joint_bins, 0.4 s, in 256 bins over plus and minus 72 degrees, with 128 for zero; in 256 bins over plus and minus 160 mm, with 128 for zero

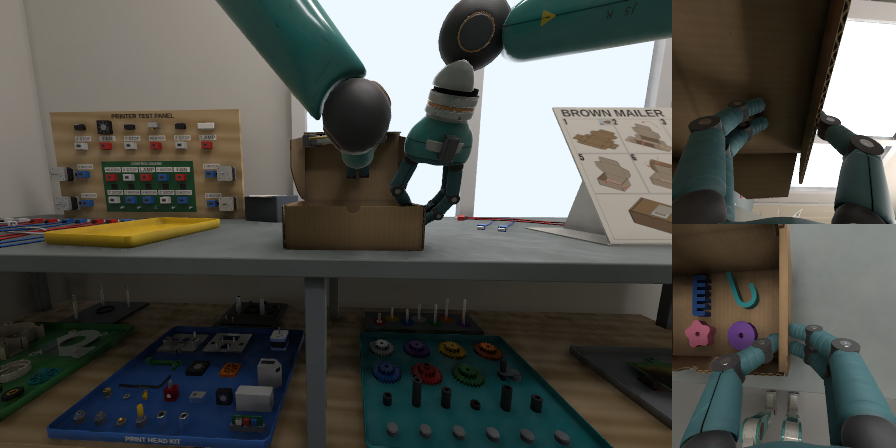R joints 120 65 -76 108 -105 75 -18, 602 -114 859, 45 10 -89, 5 -99 -9, 4, tips 0 -10 145, 12 12 146, -12 11 146. L joints 153 29 -130 100 -159 77 140, 698 -22 975, 100 -6 1, -1 1 100, 48, tips 0 38 146, 12 -29 146, -12 -26 147. Torso joints 316. Base. Head 2 8. Camera 179 3 897, 99 3 -14, 3 -100 0

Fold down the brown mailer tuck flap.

128 128 128 128 128 128 128 0 128 128 128 128 128 128 128 128 128 126 134 137 129 135 121 115 24 128 123 126 128 133 127 128 132 127 128 128 128 128 128 128
